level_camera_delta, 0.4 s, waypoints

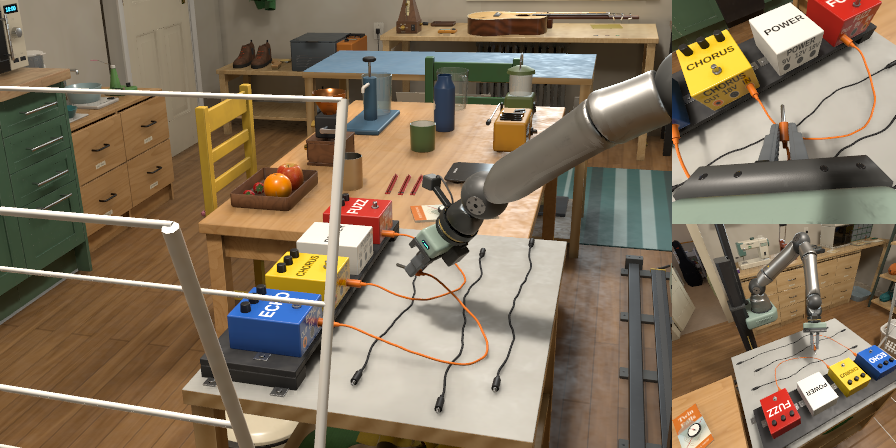R 120 617 1371, -45 76 47, 72 -1 70, 13. Base. Camera 712, -1 36 93, 100 4 0

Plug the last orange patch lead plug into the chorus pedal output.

R437516446499456500487
